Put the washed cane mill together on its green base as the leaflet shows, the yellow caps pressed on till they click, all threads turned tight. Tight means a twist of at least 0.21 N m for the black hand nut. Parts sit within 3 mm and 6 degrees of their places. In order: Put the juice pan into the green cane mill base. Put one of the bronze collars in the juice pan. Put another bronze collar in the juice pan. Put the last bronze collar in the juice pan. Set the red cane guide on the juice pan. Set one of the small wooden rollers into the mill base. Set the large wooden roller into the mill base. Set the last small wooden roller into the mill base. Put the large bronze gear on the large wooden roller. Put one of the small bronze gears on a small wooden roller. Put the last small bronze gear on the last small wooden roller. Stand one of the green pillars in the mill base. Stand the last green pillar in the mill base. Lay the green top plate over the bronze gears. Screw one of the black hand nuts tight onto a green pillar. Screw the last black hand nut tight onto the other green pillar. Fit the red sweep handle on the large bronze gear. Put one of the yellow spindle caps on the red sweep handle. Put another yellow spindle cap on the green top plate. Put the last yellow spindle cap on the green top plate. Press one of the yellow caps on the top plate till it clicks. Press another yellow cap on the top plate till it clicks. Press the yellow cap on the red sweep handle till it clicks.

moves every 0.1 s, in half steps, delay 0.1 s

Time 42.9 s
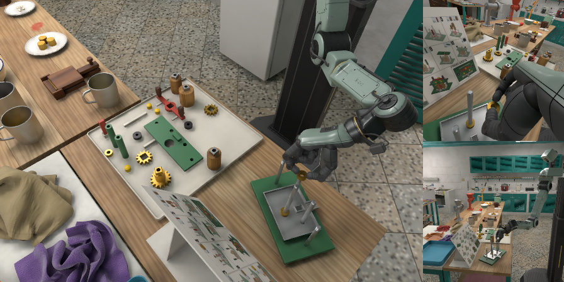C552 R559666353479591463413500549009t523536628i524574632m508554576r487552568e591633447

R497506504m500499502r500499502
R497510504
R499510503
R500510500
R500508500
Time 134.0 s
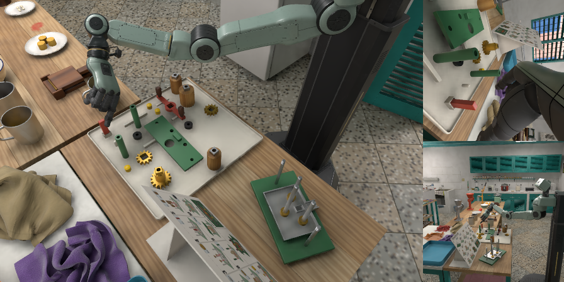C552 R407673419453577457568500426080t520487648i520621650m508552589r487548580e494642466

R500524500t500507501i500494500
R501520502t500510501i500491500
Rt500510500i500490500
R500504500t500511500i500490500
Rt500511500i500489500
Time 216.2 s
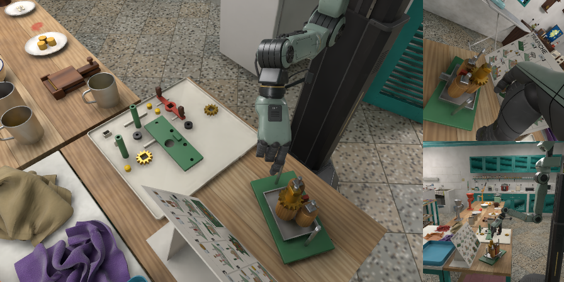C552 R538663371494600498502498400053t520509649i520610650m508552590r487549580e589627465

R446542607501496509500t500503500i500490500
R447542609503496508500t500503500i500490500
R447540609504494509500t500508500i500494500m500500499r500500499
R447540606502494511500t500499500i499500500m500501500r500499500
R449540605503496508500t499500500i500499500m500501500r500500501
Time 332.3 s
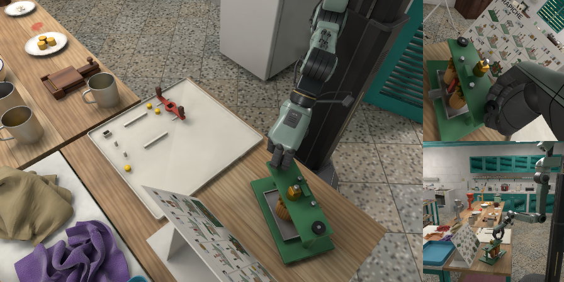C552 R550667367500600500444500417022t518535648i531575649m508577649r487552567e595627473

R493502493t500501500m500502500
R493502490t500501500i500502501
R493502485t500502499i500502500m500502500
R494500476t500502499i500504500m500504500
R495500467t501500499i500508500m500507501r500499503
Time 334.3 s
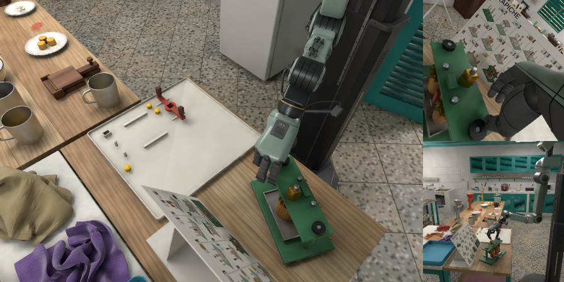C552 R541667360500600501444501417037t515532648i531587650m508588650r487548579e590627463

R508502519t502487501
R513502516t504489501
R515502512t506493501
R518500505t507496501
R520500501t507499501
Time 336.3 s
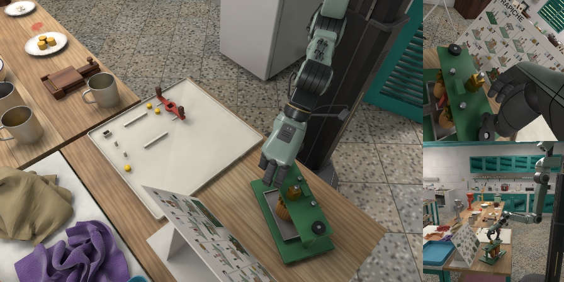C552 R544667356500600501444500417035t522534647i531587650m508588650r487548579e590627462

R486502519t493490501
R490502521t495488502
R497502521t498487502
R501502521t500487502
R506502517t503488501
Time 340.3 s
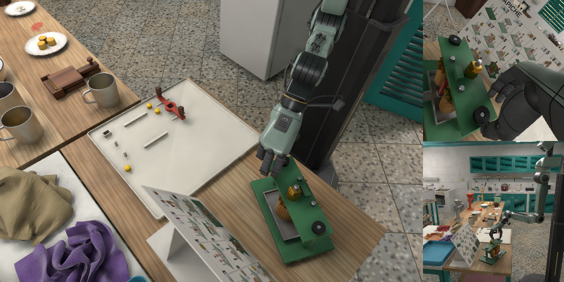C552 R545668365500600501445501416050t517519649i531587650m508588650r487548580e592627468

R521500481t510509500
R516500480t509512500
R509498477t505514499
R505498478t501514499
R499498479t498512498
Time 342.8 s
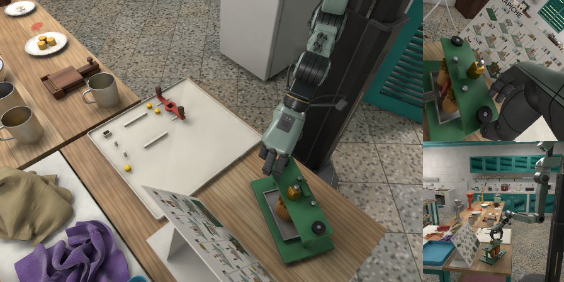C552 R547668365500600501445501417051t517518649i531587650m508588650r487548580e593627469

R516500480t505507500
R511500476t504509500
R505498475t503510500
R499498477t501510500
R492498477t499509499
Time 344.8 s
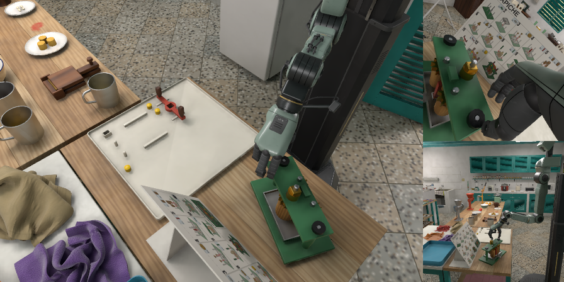C552 R542668364500600501445501417049t517520649i531587650m508588650r487548580e592627467

R522500505t503500500
R529500505t504502500
R530500506t502501500i500499500m500498500
R523500509t500501500i500495500m500495500
R512502511t499501500i500492500m500492500
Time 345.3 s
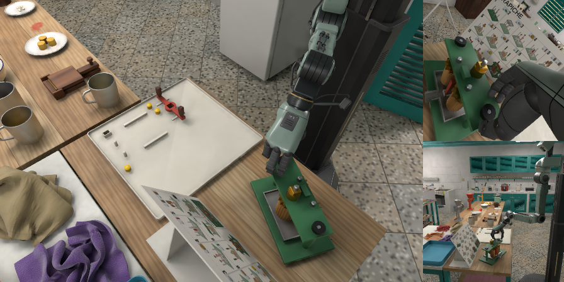C552 R549668366500600501445500417049t520519649i531587650m508587650r487548580e594627471

R504504507i500490500m501490500
Rt500512499i499497500m500497499r500500499
R500502500t500503500m500499500r500500501
Rt500504500i500498500m500498500
Rt500503500r500500501
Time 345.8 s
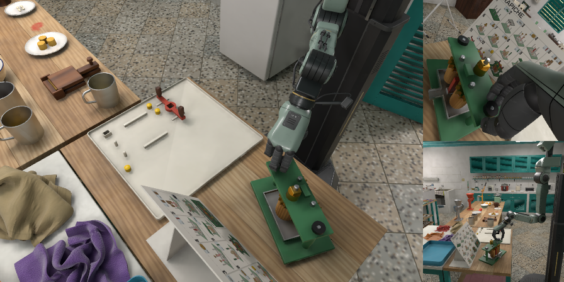C552 R550668367500600501445501417035t520526649i530579650m508579649r487548580e594627473

Rt500508500m500497500
Rt500507500i500498500
Rt500506500m500499500
Rt500507500i499500500m500500499
R500500500500504500500t501512497i499495498m500495498r500500498
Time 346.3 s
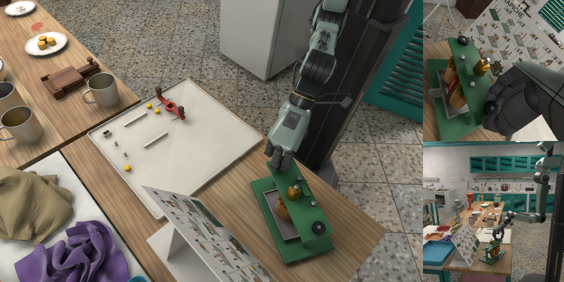C552 R550668367500600501445501417026t519531649i531576650m508577650r487548580e594627473

R500500500500524500500t503525492i498487496m499488495r500500496
R499500498498544501500t505538485i497480493m499481492
R499500498498552501500t505538484i497480493m499481492r500500496
R499500498501554502500t505539484i497480493m499480492r500500497
R499500498501556502500r500500497
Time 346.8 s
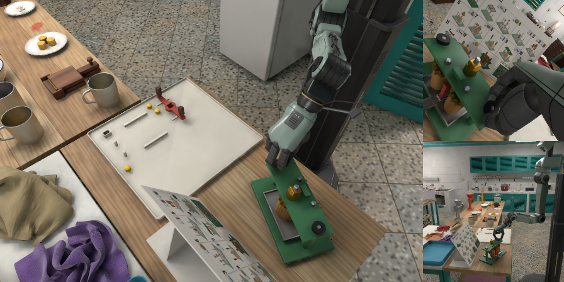C552 R550669367500600500421500439021t519535648i530574649m508576649r487548575e593627472

R499500498500556500500m499480491r500500497
R498500501500554500500t505539483r500501497
R498500501500554500500
R500500500502554499500r500501497
R500500500502554499500t505535486i498484494m499482492r500501497
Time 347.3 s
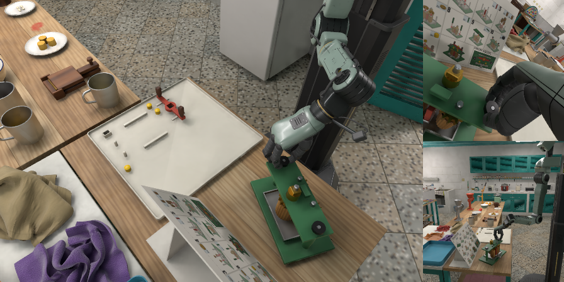C552 R550668367500600500401500487021t519535648i531573650m508576650r487549571e592627461

R500500500503556501500t504529490i498487496m499484494r500501497
R500500500501552502500t504531489i498486495m499483493r500501498
R500500500500530500500r500502499
R501500502502510499500t506530489i497487495m499483492
Rt507534487i497486494m498481491
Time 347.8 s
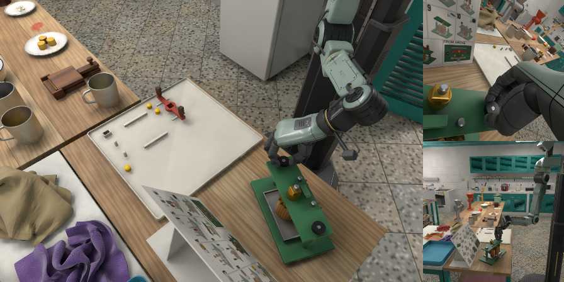C552 R550668367499600501404499527021t517535648i532573649m509576650r487551568e590625448

Rt508537485i497484494m498479490
Rt506530489i497487495m499483493
Rt502510498i499496499m501494498
Rt500499500i500501500m501500500
Rm500501500
R501500502t500499500i500501500
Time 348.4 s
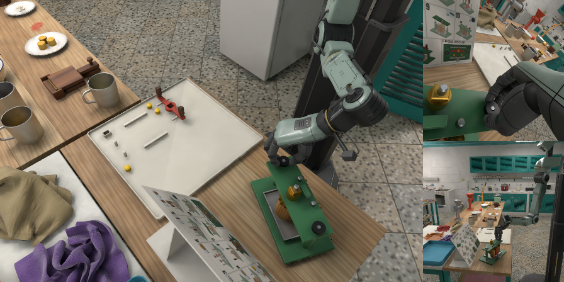C552 R550668367499600501404499527024t517533649i532574650m509578650r487552568e590625447

Rm500501500
Rt500498500i499502500m500502500
Rt501494500i499508500m499506500r500498503
Rt502492500i499511500m499507499r500499506
Rt502493500m499505499r500499506
Rt502496500i500503500m500501500r500499507
Rt501501500r500499506
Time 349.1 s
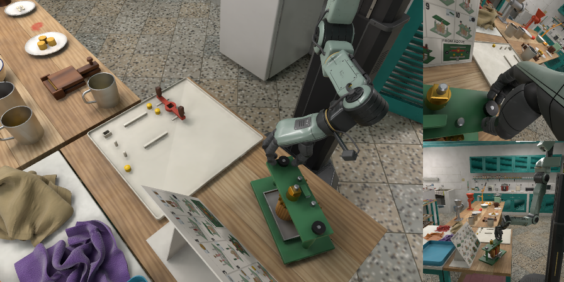C552 R550668367500600501404499527041t519525649i531585650m508585650r487551573e590625447

Rr500498505
Rt500503500
hold
hold
R500500500499462498500
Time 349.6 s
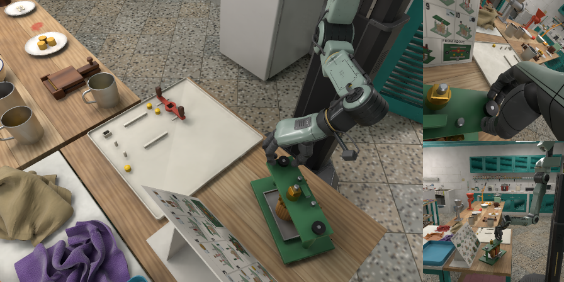C552 R550668367500600501404499527039t520527649i531585650m508585650r487548579e590625447

R500500500499426498500
R501498504500416500500
R499498506498420501500
R499500503497424499500
R500500500499432498500
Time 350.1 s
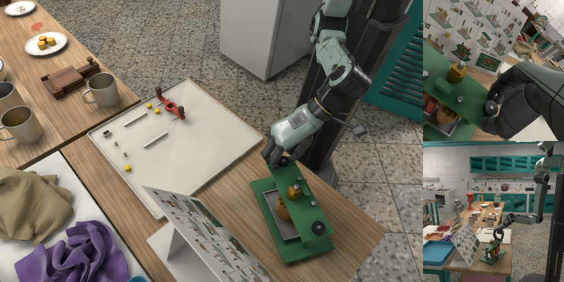C552 R550668368500600501407500463039t520527648i531585650m508585650r487548579e592627463

R500500500498438501500
R500500500498440501500m500499499
R498498501497450499500t500503500i500497500m500495499
R498498501499464498500t500504500i500493500m500495500
R500500500500478500500t500504500i500496500m500496500
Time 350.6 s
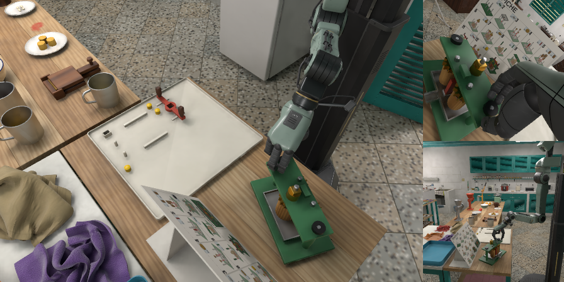C552 R550668368500600501439501421035t520529649i531584650m508582649r487548579e594627473

Rt500504500i500495500m500496500
R500502500t500504500i500496500m500496500
hold
Rt500501500i499500500m499500500
Rt501513496i499494498m499494497r500500498
Rt502525492i498488496m499488495r500500496
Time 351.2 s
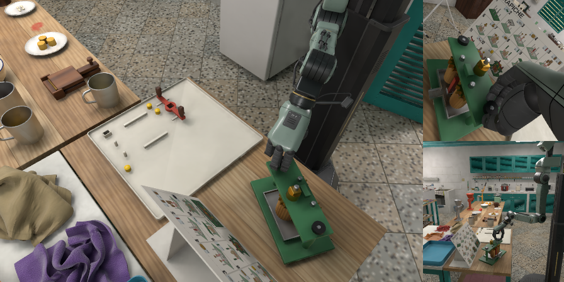C552 R550668367500600501445500417026t520533649i531578650m508577650r487548579e594627473

Rt502527491i499487496m500487495
Ri498486496r500500496
R500498500500514500500t504535487i498482494m499484493r500500497
R500500500500536500500t504537485i497481493m499483492r500500497
R500500500500550500500t505538484i497479493m499481492r500501497
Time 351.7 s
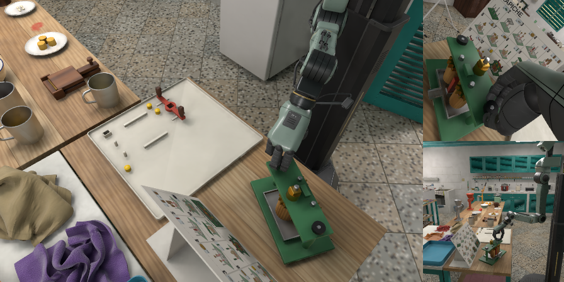C552 R550668367500600501441501419021t519536648i531577650m508575649r487548574e594627473

R499500498500556500500r500501497
R499500498500556500500
R500500500501554502500t509539484i496481493r500501497
R498500501501554502500
R498500501500556500500
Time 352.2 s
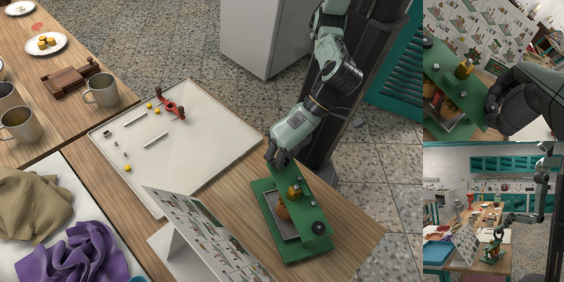C552 R550668367500600500409500457020t515536648i531575650m508576649r487549570e592627467

R498500501500546500500t512539484m499480491r500502499
R498500501502532499500
R499500503502522499500t515539483
R499500503502520499500
R499500503500520500500
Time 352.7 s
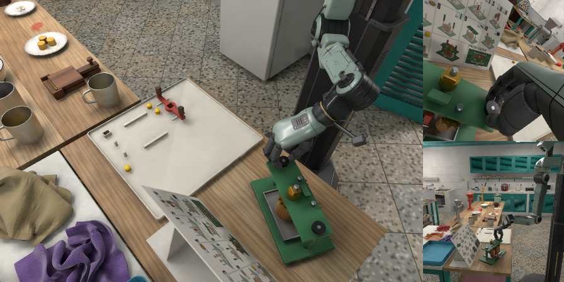C552 R550668367499600500400499493020t513536648i531574649m509576650r487552568e591626458

R499500503500520500500t516539483m498479490
R498500501502514499500
R498500501502508499500t517539483
hold
R500500500500498500500t518540483
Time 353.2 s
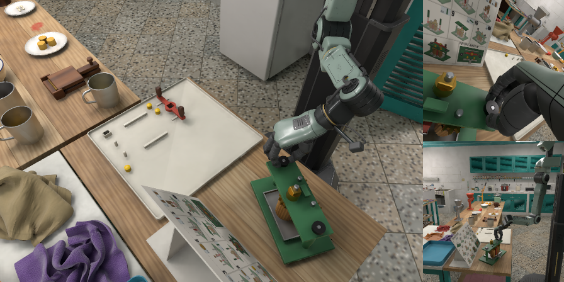C552 R550668367499600501400499505020t513536648i531574649m508576650r487552568e591626454

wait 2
Rt519540483i497481493
hold
Rt511523493i498489496m499488495
Rt500502500i499499500m500499500
Rt499500500i499501500m500501500
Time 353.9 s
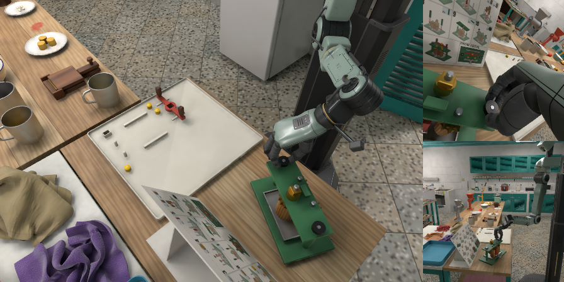C552 R550668367499600501400499503021t515536648i532574650m508576650r487552568e591626454

Rt500499500
Ri500501500m500501500
Rt501500500i500501500
Rt501497500i500504500m500504500
R500500500t504492500i500509500m500508500r500498505
Rt506492500i500509500r500499506
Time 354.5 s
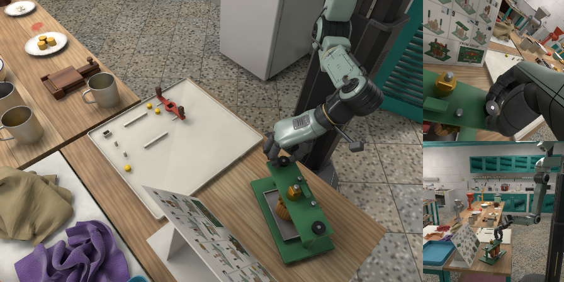C552 R550668367499600501400499504027t513533648i531578650m508579650r487552568e591626454

Rt506494500i500505500m500503500r500499506
Rt503500500r500499506
Ri500499500r500498505
Rr500498505
hold
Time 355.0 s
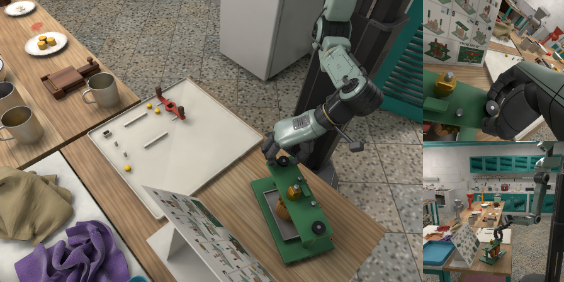C552 R550668367499600501400499505040t520526648i531585650m508585650r487549577e591626454

hold
hold
hold
Rt500501500
hold
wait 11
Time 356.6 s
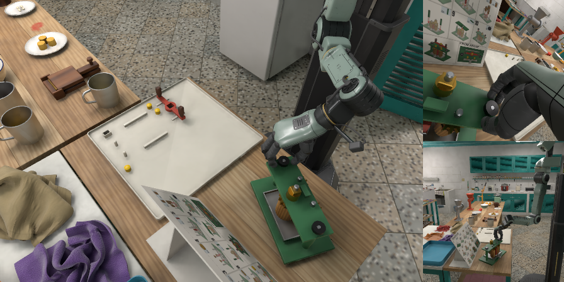C552 R550668367499600501400499505038t520528648i531585650m508585650r487548580e591626454

hold
hold
hold
hold
hold
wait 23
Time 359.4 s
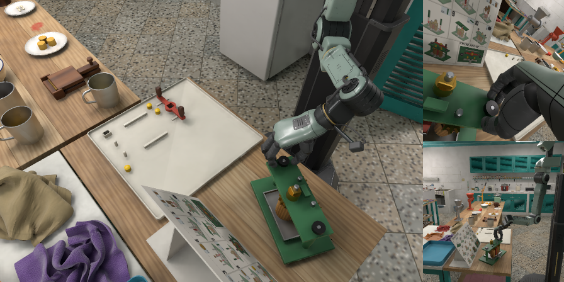C552 R550668367499600501400499505038t520528648i531585650m508585650r487548580e591626454

hold
hold
hold
hold
hold
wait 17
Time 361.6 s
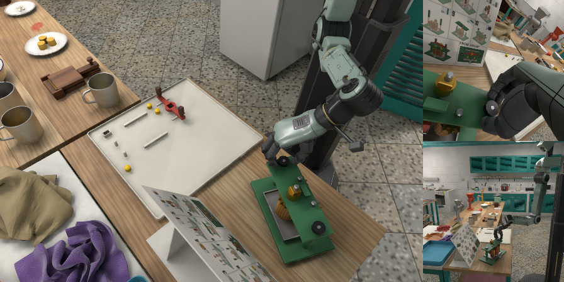C552 R550668367499600501400499505038t520528648i531585650m508585650r487548580e591626454

hold
hold
hold
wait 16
R498472501
R491452508500498500500t500498500i500502500m500502500
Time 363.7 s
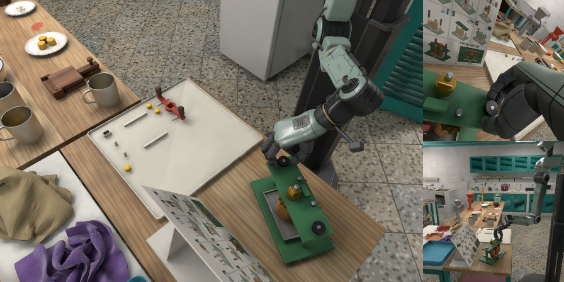C552 R550668367499600501400499505038t520528648i531585650m508585650r487548580e591626454

R460470538500486500500t500494500i500506500m500506500
R429502570500472500500t500493500i500507500m500507500
R419516581500470500500
R423520576500472500500
R430522569498472501500
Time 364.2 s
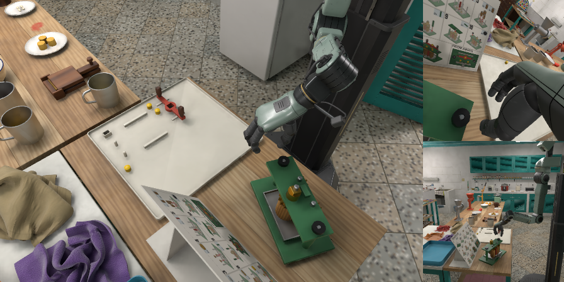C552 R538664379500600501401500488051t520521648i531591650m508591650r487548580e592627466

R434520564499474503500
R438518562499476503500
R439518561499478503500
R439518561501478502500
R440518558500478500500
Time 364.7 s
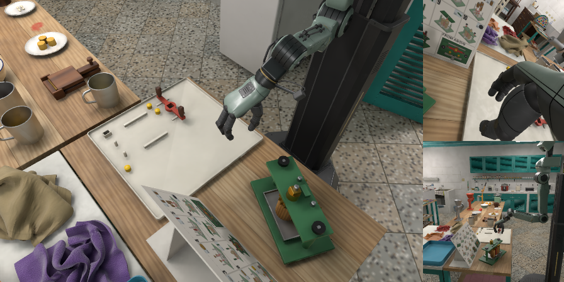C552 R520669396500600500407500464052t520521648i531592650m508592650r487548580e600626477

R441518555498480501500
R441518555499480503500
R440516558501478502500
R438516559501476502500
R436518563501476502500
